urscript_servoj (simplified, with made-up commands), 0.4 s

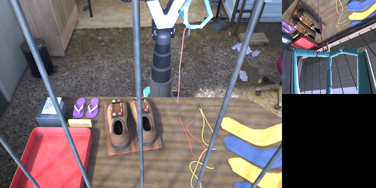R joints 134 18 -97 97 -85 101 -126, 512 -26 1308, 53 -28 -80, 83 38 42, 0, tips 0 -4 166, 3 4 167, -5 3 167. Torso joints 398. Base. Camera 1298 -305 1835, -69 8 -72, 14 99 -2
servoj([2.3440, 0.3217, -1.6914, 1.6893, -1.4861, 1.7692, -2.2010])
rq_move(255)
set_thumb([0.000, -0.004, 0.166])
set_index([0.003, 0.004, 0.167])
set_middle([-0.005, 0.003, 0.167])
set_torso([0.398])
set_base([0.000, 0.000, 0.0000])

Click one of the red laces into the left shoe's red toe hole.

servoj([2.4154, 0.3113, -1.7306, 1.6657, -1.4387, 1.7296, -2.2360])
rq_move(216)
set_thumb([0.000, 0.015, 0.152])
set_index([-0.019, -0.011, 0.148])
set_middle([0.020, -0.011, 0.149])
